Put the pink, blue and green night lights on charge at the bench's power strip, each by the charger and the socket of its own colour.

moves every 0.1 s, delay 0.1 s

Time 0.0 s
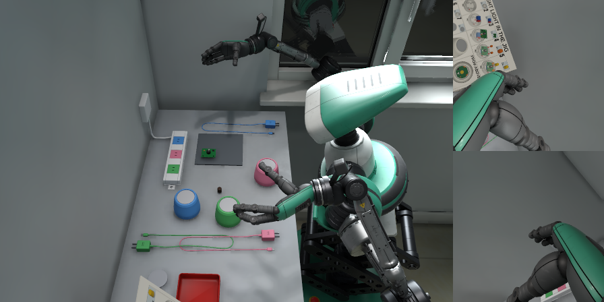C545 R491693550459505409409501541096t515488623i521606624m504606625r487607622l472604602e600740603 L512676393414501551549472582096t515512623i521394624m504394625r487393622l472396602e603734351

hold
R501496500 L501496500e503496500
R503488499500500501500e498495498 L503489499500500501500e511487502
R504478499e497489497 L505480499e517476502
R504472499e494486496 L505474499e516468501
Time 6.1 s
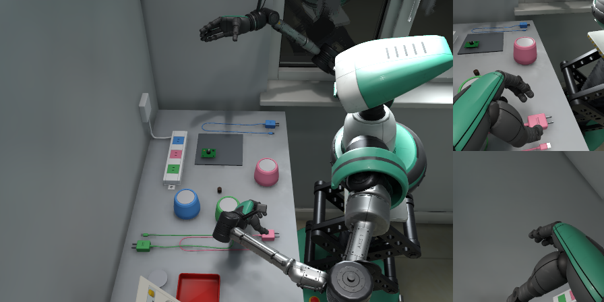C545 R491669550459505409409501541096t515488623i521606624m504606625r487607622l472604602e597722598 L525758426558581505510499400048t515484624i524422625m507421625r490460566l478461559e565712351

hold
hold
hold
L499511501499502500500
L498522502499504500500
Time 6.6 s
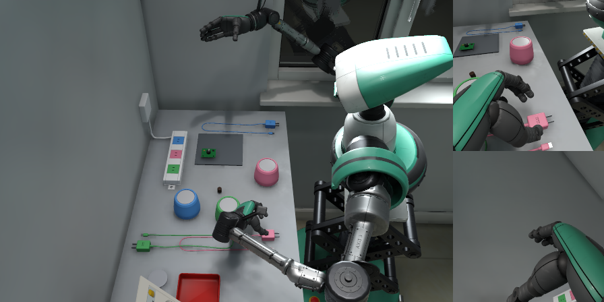C545 R491669550459505409409500541096t515488623i521606624m504606625r487607622l472604602e597722598 L525759426557582505508500400048t515484624i524422625m507421625r490460566l478461559e564713352

L498527503500505499500
L499524503500505500500
L504520502
L507515501
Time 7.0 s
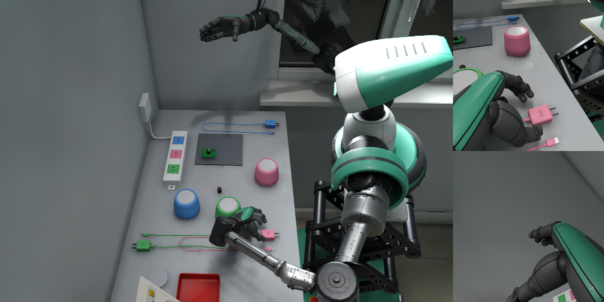C545 R491669550459505409409501541096t515488623i521606624m504606625r487607622l472604602e597722598 L524769427558582500501500400048t515484624i524422625m507421625r490460566l478461559e560718354

L509513500
L508511500
L506507500
Lm499500500
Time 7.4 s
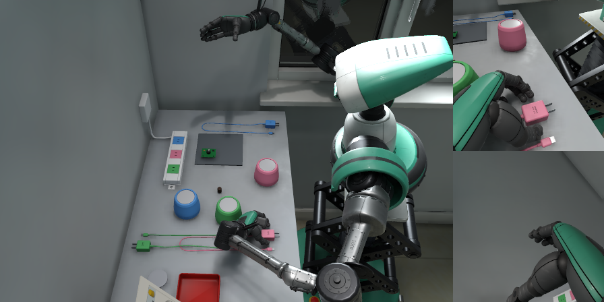C545 R491669550459505409409500541096t515488623i521606624m504606625r487607622l472604602e597722598 L527774427557582500501500400047t515484624i524422625m507422625r490460566l478461559e561718354

Lm499499501
Lt500497500i500503500m499502501
Lt500495500i500505500m499504501
Li500505500
Lt500496500i500505500m500504501
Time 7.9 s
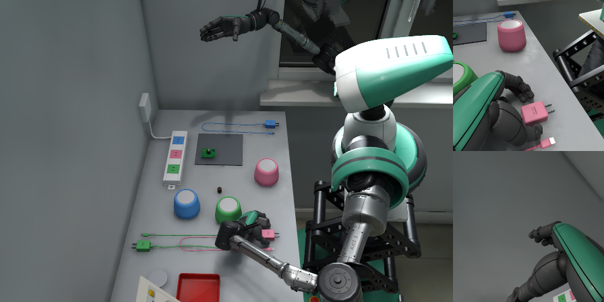C545 R491669550459505409409501541096t515488623i521606624m504606625r487607622l472604602e597722598 L527774427557582501501500400043t515482624i524425625m507423625r490460566l478461559e561718353

L501503498t500497500i500505500m500504500
Lt500497500i500505500m499505500
Lt500497500i500505500
Lt500497500i500505500
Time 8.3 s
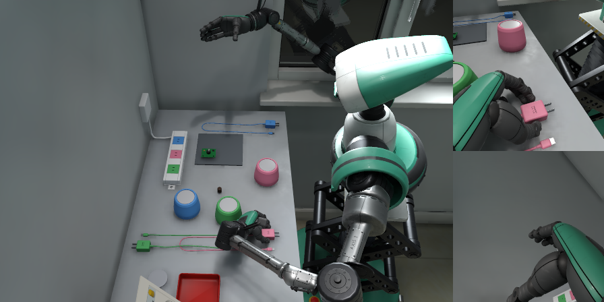C545 R491669550459505409409501541096t515488623i521606624m504606625r487607622l472604602e597722598 L528774428557582501500501400035t515478624i524431625m507425625r490460566l478461559e561718353

Lt500500501i500503500m499504500
Lt500502500i500500499
Lt500501500i500499500m499504501
hold
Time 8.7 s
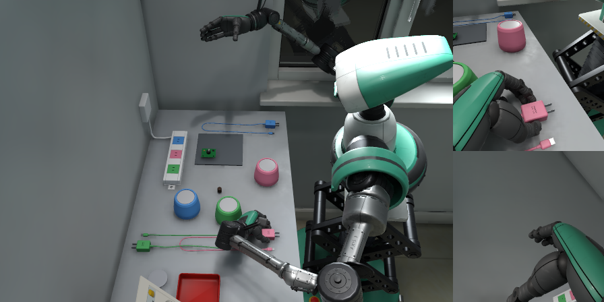C545 R491669550459505409409500541096t515488623i521606624m504606625r487607622l472604602e597722598 L528774428557582501500501400033t515478625i524434625m507426625r490460566l478461559e561718353

Lt501494499i499503500m499501500r500500499
Lt501485497i499507498m499505498r500500497l501499498
Lt502478494i499511497m499509497
Li499512497m499510498r500500497l501499497
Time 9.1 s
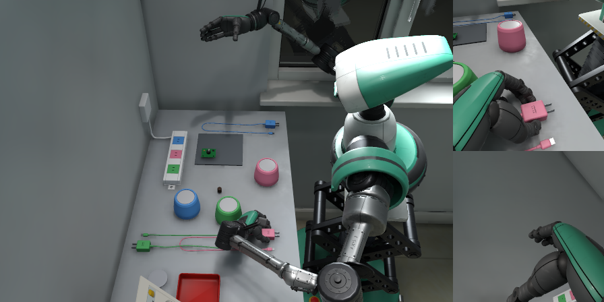C545 R491669550459505409409500541096t515488623i521606624m504606625r487607622l472604602e597722598 L528774428557582501500501400030t515475624i524433626m507427624r490460565l479461559e561718353

Lt502482495i498514496m499506499r500500497
Lt502482495i497515496r500500497l500500498
Lr500500497l500500498
Lr500500497l500500498
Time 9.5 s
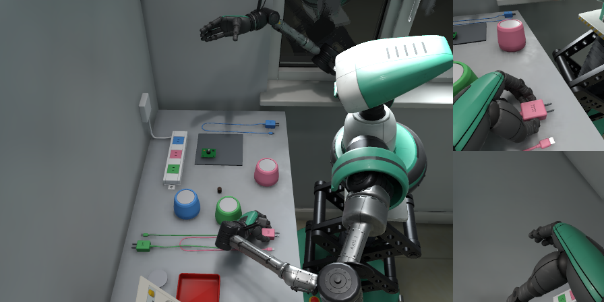C545 R491669550459505409409500541096t515488623i521606624m504606625r487607622l472604602e597722598 L528774427557582500500500400026t515473624i524433626m506431624r490460561l479460555e561718353

hold
L500501499t503477493i498516495m500507499r500499498l500499498
L500495498t504470489i498520493m500511497r500499498
L500485498499499499500t504469488i497521493l500499498
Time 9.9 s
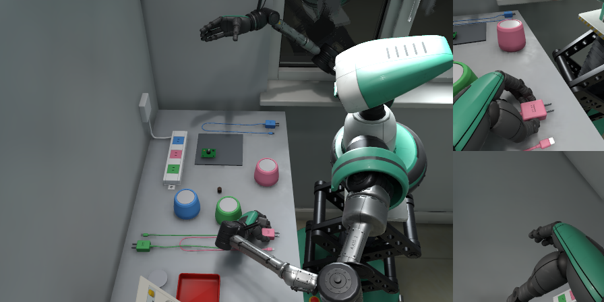C545 R491669550459505409409500541096t515488623i521606624m504606625r487607622l472604602e597722598 L528774427557582500500500400026t514473624i524433626m506431624r490459558l478459553e561718353

L499469499500496499500t504470489i497521493m499511497r500499498
L498454499500492499500t504477493i497517495m499508498l500499499
L497442498500487497500r499499499
L497434497501482496500r499498499
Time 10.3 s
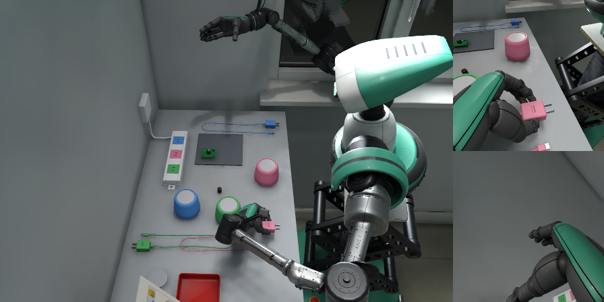C545 R491669550459505409409500541096t515488623i521606624m504606625r487607622l472604602e597722598 L527760427558581504508500400026t514473624i524434626m506432624r490458556l478458551e564714352

L496431496502479496500t505472490i498519493m500509497
L496430496502478496500t505469489i498520493m500510497
L496430497503478495500t506466486i497522492m500512496
L496430497503477495500e522488496
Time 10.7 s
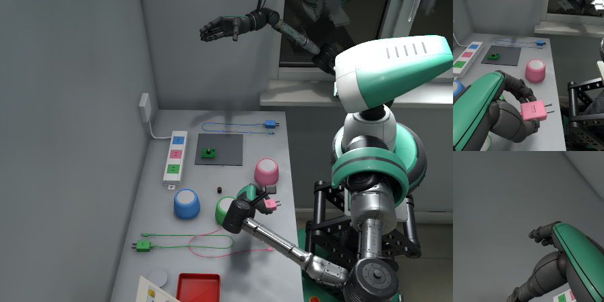C545 R491669550459505409409500541096t515488623i521606624m504606625r487607622l472604602e597722598 L525732426558578523537501407025t514473624i524434626m507432625r490457556l478458551e573704348

L496430497503477496500
L496430497504478497500
L495430498506479496500
L494430500507479496500
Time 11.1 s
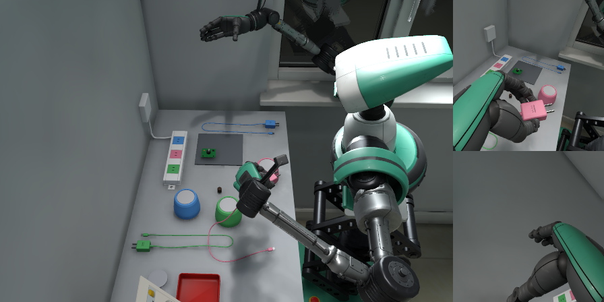C545 R491669550459505409409500541096t515488623i521606624m504606625r487607622l472604602e597722598 L524703426551574545564503423025t514473624i524434626m507432625r490457556l478458551e581700347

L493431501509479497500
L493431502510479499500
L493431502510479500500
L493431503510479500500
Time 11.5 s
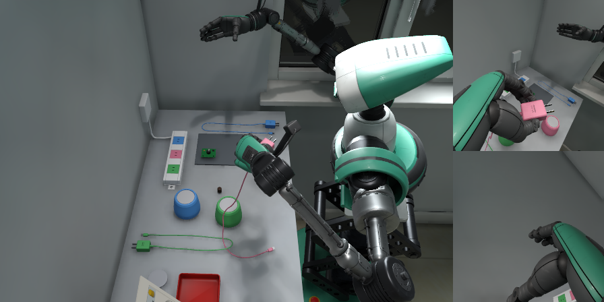C545 R491669550459505409409501541096t515488623i521606624m504606625r487607622l472604602e597722598 L520675427536566566584509446025t514473624i524434626m507432625r490457556l478458551e579700348

L493431503510479501500
Re500501500 L493431503510479502500e443497523
L494433504509479503500
L496436505508480503500
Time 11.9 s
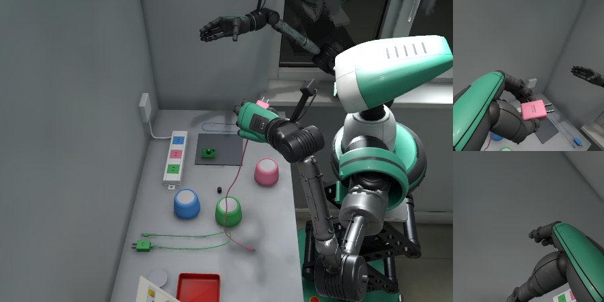C545 R491669550459505409409501541096t515488623i521606624m504606625r487607622l472604602e597722598 L516646428512556582595516474025t514473624i524434626m507432625r490457556l478458551e559703354

L498443504506484503500
L499453503503488502500
L499467502501492501500
R500500500 L499478501
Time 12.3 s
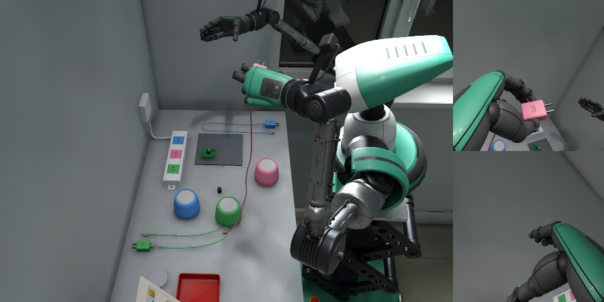C545 R491669550459505409409500541096t515488623i521606624m504606625r487607622l472604602e597722598 L515624430493550586598521495025t514473624i524434626m507432625r490457556l478458551e546690364

L500489500500498500500
hold
hold
hold
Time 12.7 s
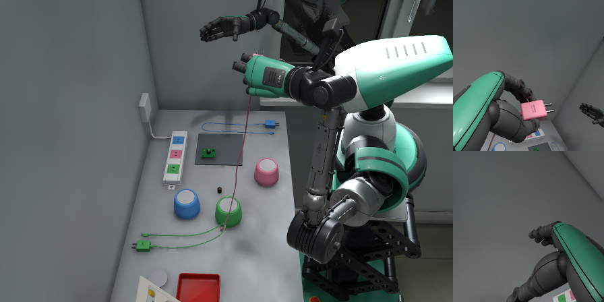C545 R491669550459505409409501541096t515488623i521606624m504606625r487607622l472604602e597723598 L515620430491550586598521498025t514473624i524434626m507432625r490457556l478458551e545684368

Lt507467486i497523491
hold
hold
hold
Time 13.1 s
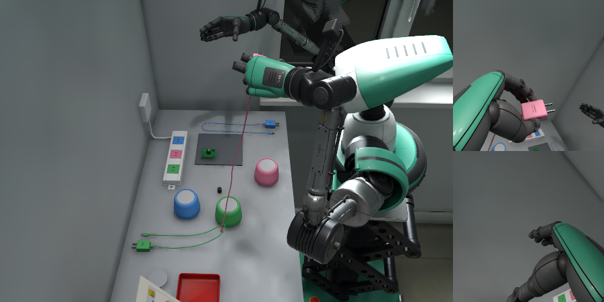C545 R491669550459505409409501541096t515488623i521606624m504606625r487607622l472604602e597723598 L515620430491550586598521498025t515473624i525434626m507432625r490457556l478458551e545685368

hold
hold
hold
hold
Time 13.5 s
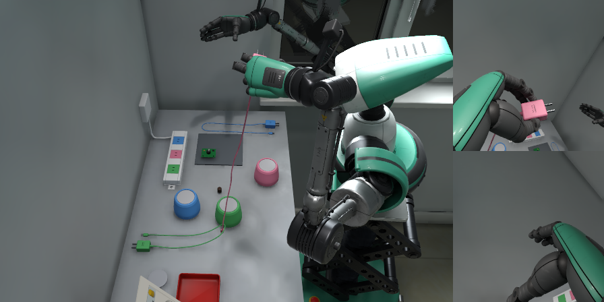C545 R491669550459505409409501541096t515488623i521606624m504606625r487607622l472604602e597722598 L515620430491550586598521498025t515473624i525434626m507432625r490457556l478458551e545685368

hold
hold
hold
hold
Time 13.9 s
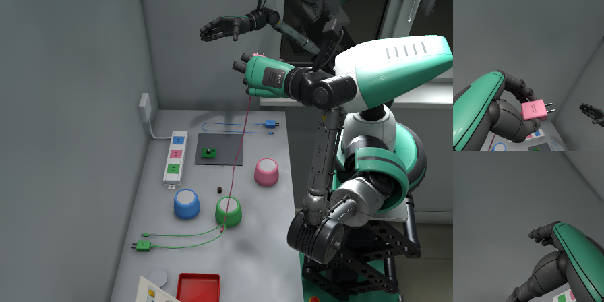C545 R491669550459505409409501541096t515488623i521606624m504606625r487607622l472604602e597722598 L515620430491550586598521498025t515473624i525434626m507432625r490457556l478458551e545685368

hold
hold
hold
hold
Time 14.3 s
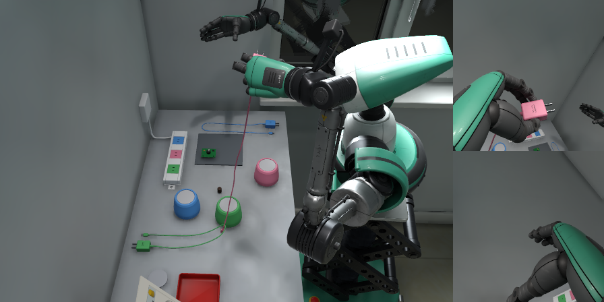C545 R491669550459505409409501541096t515488623i521606624m504606625r487607622l472604602e597723598 L515620430491550586598521498025t515473624i525434626m507432625r490457556l478458551e545685368

hold
hold
hold
L492501500501498500500
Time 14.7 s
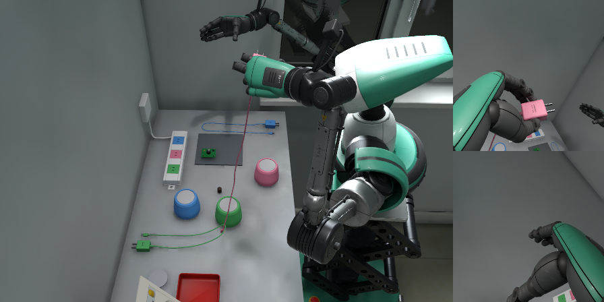C545 R491669550459505409409501541096t515488623i521606624m504606625r487607622l472604602e597723598 L515620430491550586598521498025t515473624i525434626m507432625r490457556l478458551e545685368

L483502500501496500500
L471504500501494500500t507466486m499511496
L463505500502492500500
L459506501502491501500
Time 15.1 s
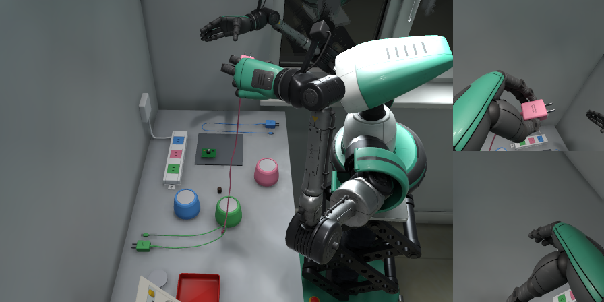C545 R491669550459505409409500541096t515488623i521606624m504606625r487607622l472604602e597722598 L506622430486549586598521504025t516473624i525434626m507432625r490457556l478458551e544686368

L460505501502491501500t506473491i496520493m499507498e498502501
L463502501502490501500t505476492i496519493m499505499e497500503
L465498500503489501500t505472490i496520492m499507498
L467495501503489501500t505469488i496522492m499508497
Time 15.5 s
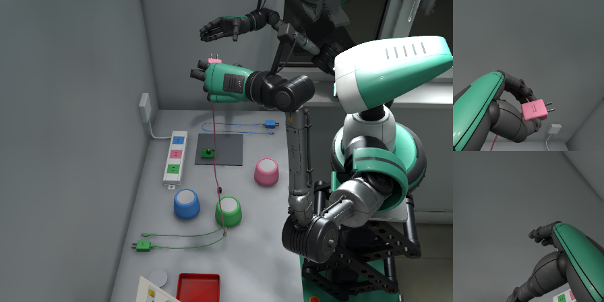C545 R491669550459505409409501541096t515488623i521606624m504606625r487607622l472604602e597723598 L490623430474547585596521518026t516474624i524434626m506432625r490457556l478458551e542687369

L468495501503489501500t505466486i497524491m500510497
L474495501503491501500i497524491
L481496501502493501500
L491497500501496501500
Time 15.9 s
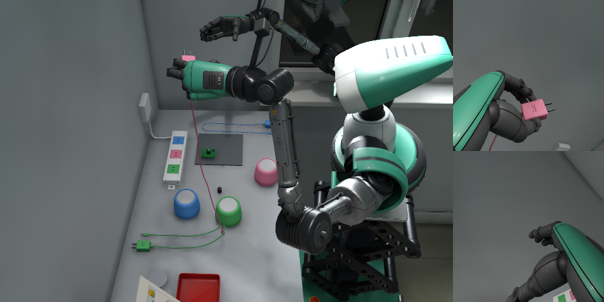C545 R491669550459505409409501541096t515488623i521606624m504606625r487607622l472604602e597723598 L477621430463543582593521531025t516473624i524434626m507433625r490457556l478458551e539685373

hold
Lt503473491i498520493m499506498
Lt503476492i498519493m499504498
L500500500
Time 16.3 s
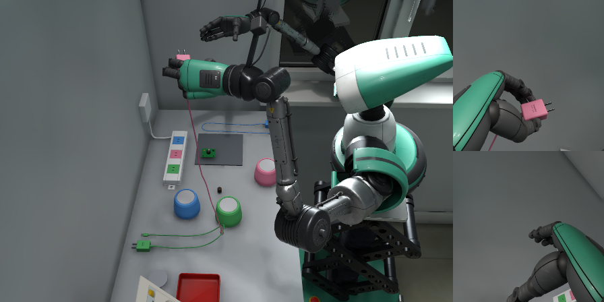C545 R491669550459505409409500541096t515488623i521606624m504606625r487607622l472604602e597723598 L476621430460542581592522533025t516473624i523434626m506433625r490457556l478458551e539685374

hold
hold
hold
hold
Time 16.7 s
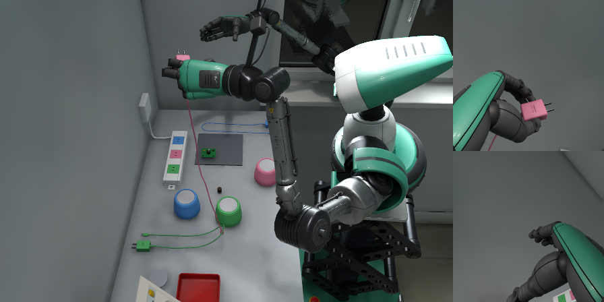C545 R491669550459505409409501541096t515488623i521606624m504606625r487607622l472604602e597723598 L476621430460542581592522533026t516473624i523434626m506432624r490457556l478458551e539685374

hold
Lt502476492i498519494m500505499
hold
hold
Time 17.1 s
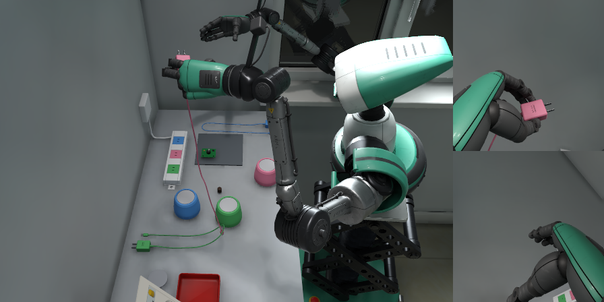C545 R491669550459505409409501541096t515488623i521606624m504606625r487607622l472604602e597723598 L476621430460542581592522533026t515473624i523434626m506432625r490457556l478458551e539685374

hold
L509503500500502500500
L520506500499504499500
L533510499498506499500
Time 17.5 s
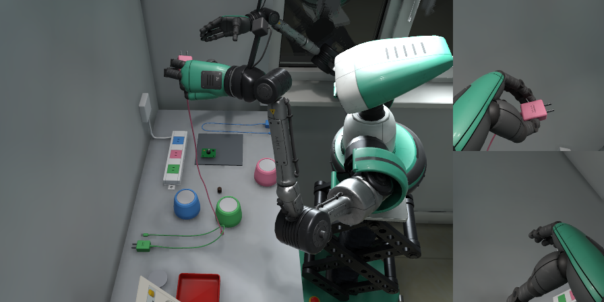C545 R491669550459505409409501541096t515488623i521606624m504606625r487607622l472604602e597723598 L478622430462542582592522532026t514473624i523434626m506432625r490457556l478458551e539686373

L541513500497508499500t504473491i498521493m500507498e514510482
L545515500497509499500t504470489i498522492m500509497e517510480
L546516500497509499500t505467487i497524491m500511497
L544517500497509499500
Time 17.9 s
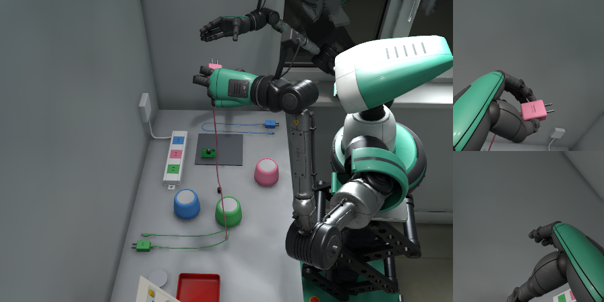C545 R491669550459505409409501541096t515488623i521606624m504606625r487607622l472604602e597723598 L494627431471546584595522521025t514473624i524434626m506432625r490457556l478458551e544689366

L539520501497508499500m500511496
L531525501497507499500
L525530502497505499500
L520533502497504499500
